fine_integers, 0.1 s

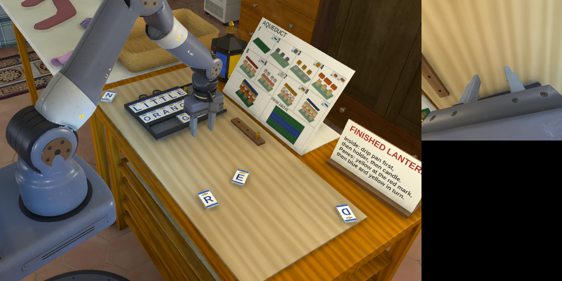R 538 10 75, 0 0 -100, -99 17 0, 51. Base. Camera -189 -713 878, 56 53 -64, 72 -69 6
53842,1009,7469,20210,-24040,-23,5107,0,0,0

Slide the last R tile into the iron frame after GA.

50439,-3342,7511,19939,-24143,-5,5107,2,6,-1
